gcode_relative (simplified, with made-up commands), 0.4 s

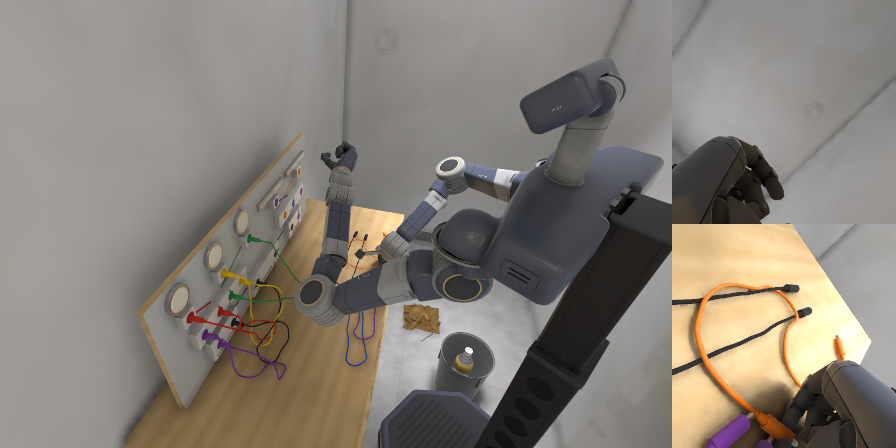R 445 -36 -4, -7 -11 -99, 81 -58 0, 1, tips 18 35 105, 19 57 106, 7 43 72, -10 40 64, -21 39 57. L 665 24 387, 98 -11 19, 11 99 0, 11, tips 17 -28 106, 17 -66 108, 6 -43 75, -10 -40 66, -22 -39 59. Base. Camera -124 721 878, 59 -54 -59, -66 -75 2

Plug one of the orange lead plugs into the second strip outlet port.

T1 G91 G1 X6.0 Y1.7 Z28.4 A-0.1 B0.2 C4.3 S0.0
T1 M100 (thumb) 0.3 1.5 -1.0
T1 M100 (index) 1.2 -2.9 -0.7
T1 M100 (middle) 0.1 0.1 -4.4
T1 M100 (ring) 0.1 -0.1 -4.3
T1 M100 (little) 0.5 -0.1 -2.5
T2 G91 G1 X0.0 Y0.0 Z0.0 A0.0 B0.0 C0.0 S11.0
